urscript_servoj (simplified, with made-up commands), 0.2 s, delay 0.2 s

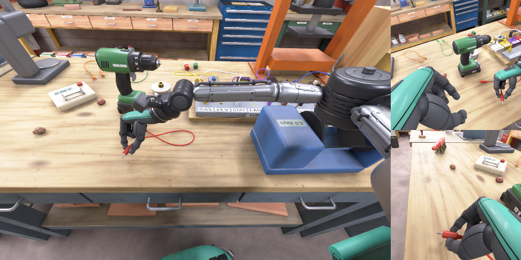R joints 91 37 -95 107 89 -35 35, 431 87 45, -33 41 -85, 73 68 4, 3, tips 16 32 125, 16 57 126, 7 44 66, -10 41 59, -21 41 53. L joints 15 99 16 107 129 -71 12, 426 297 280, -16 -45 -88, -95 31 1, 10, tips 15 -29 124, 15 -65 126, 7 -43 74, -10 -40 66, -22 -39 59. Torso joints 248. Base. Head -14 40. Camera 134 -21 400, 66 -19 -73, -25 -97 3
right: servoj([1.5906, 0.6372, -1.6521, 1.8730, 1.5610, -0.6110, 0.6174])
right: rq_move(247)
right: set_thumb([0.016, 0.032, 0.125])
right: set_index([0.016, 0.057, 0.126])
right: set_middle([0.007, 0.044, 0.066])
right: set_ring([-0.010, 0.041, 0.059])
right: set_little([-0.021, 0.041, 0.053])
left: servoj([0.2675, 1.7348, 0.2727, 1.8595, 2.2527, -1.2348, 0.2103])
left: rq_move(228)
left: set_thumb([0.015, -0.029, 0.124])
left: set_index([0.015, -0.065, 0.126])
left: set_middle([0.007, -0.043, 0.074])
left: set_ring([-0.010, -0.040, 0.066])
left: set_little([-0.022, -0.039, 0.059])
set_torso([0.248])
set_base([0.000, 0.000, 0.0000])
set_head([-0.2497, 0.7020])

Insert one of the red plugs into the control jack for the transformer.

right: servoj([1.7717, 0.7578, -1.6919, 2.0719, 1.3595, -0.7456, 0.8752])
right: rq_move(255)
right: set_thumb([0.018, 0.040, 0.122])
right: set_index([0.017, 0.050, 0.124])
right: set_middle([0.006, 0.044, 0.066])
right: set_ring([-0.011, 0.042, 0.060])
right: set_little([-0.021, 0.041, 0.054])
left: servoj([0.2693, 1.7377, 0.2759, 1.8576, 2.2562, -1.2372, 0.2109])
left: rq_move(227)
left: set_index([0.015, -0.064, 0.126])
left: set_ring([-0.010, -0.041, 0.065])
left: set_little([-0.021, -0.039, 0.059])
set_torso([0.246])
set_base([0.000, 0.000, 0.0001])
